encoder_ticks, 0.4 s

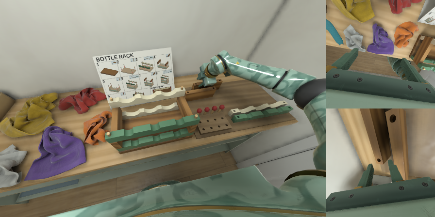R joints 76 54 -78 90 -141 73 110, 612 -336 120, 49 0 -87, -87 0 -49, 38. L joints 136 67 -109 86 156 -138 72, 450 457 370, 0 0 -100, 0 -100 0, 110. Torso joints 338. Base. Camera 139 -14 546, 59 -12 -80, -20 -98 0
2914,2662,1165,3070,445,2878,3297,38,3594,2811,809,3030,3828,473,2864,110,338,0,0,2048

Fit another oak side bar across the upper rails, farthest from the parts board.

2957,2637,1126,3019,507,2940,3232,38,3592,2812,810,3031,3827,474,2864,110,338,0,0,2048
